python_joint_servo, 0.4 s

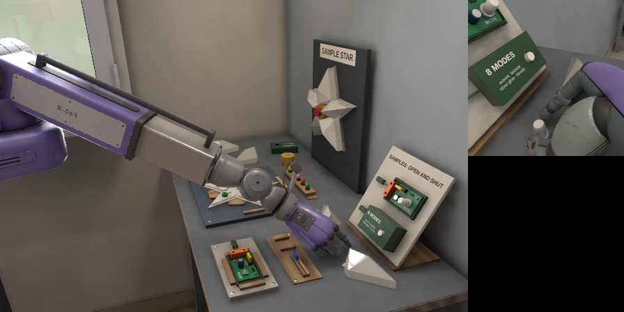R joints 38 64 144 -38 -12 102, 643 -461 23, 70 0 -71, 0 -100 0, 7, tips 15 29 122, 15 66 123, 6 36 87, -9 31 78, -18 32 70. Torso joints 706. Base. Camera 109 -1011 542, 42 82 -38, 88 -47 -6
arm.servo_j([0.669, 1.122, 0.144, -0.665, -0.204, 1.772])
arm.gripper.move(0.007)
arm.move_thumb(0.015, 0.029, 0.122)
arm.move_index(0.015, 0.066, 0.123)
arm.move_middle(0.006, 0.036, 0.087)
arm.move_ring(-0.009, 0.031, 0.078)
arm.move_little(-0.018, 0.032, 0.070)
torso.move(0.706)
base.move(0.000, 0.000, 0.000)

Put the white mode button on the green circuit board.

arm.servo_j([0.668, 1.120, 0.146, -0.675, -0.203, 1.782])
arm.gripper.move(0.000)
arm.move_thumb(0.015, 0.034, 0.122)
arm.move_index(0.016, 0.062, 0.122)
arm.move_middle(0.006, 0.037, 0.087)
arm.move_little(-0.018, 0.032, 0.071)
